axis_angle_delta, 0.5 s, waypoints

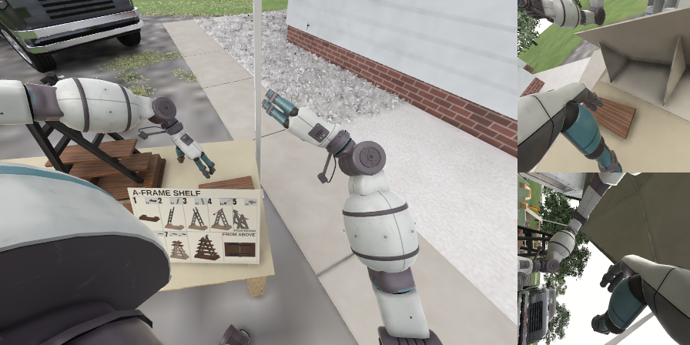R 588 256 1189, 48 88 -3, -64 38 66, 64, tips 21 16 153, 34 100 154, 9 100 154. L 456 568 870, 0 12 -99, -13 98 12, 119, tips 21 14 152, 30 -130 154, 6 -130 154. Base. Head 34 50. Camera 160 42 1474, 53 35 -77, 55 -83 0

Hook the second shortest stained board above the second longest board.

right gripper: 6.4; thumb: 0.0 0.0 0.0; index: 0.0 0.0 0.0; middle: 0.0 -0.1 0.0
left position: 1.1 -5.3 -2.3; rotation: -0.17 -0.07 -0.98 33.1; thumb: 0.0 0.0 -0.1; index: 0.0 -0.1 0.0; middle: 0.0 0.0 0.0
base: 0.0 0.0 0.0
